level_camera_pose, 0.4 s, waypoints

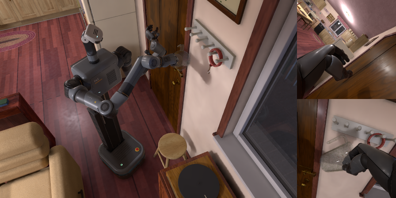R 98 897 1051, 23 85 47, 91 -36 22, 0, tips 17 40 123, 24 55 125, 6 54 123, -14 43 56. L -10 939 1537, 43 -3 90, 90 8 -43, 30, tips 17 -23 123, 26 -69 124, 6 -70 125, -15 -70 121. Camera 2423, -4 76 64, 100 6 0
R524724513523585547591464522000t500500500i500500500m500500500r500500500 L498735634543497590590508457030t500500500i500500500m500500500r500500500

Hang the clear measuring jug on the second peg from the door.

R525704514522580557590462520000t504523489i499488495m500490495 Lt500501500
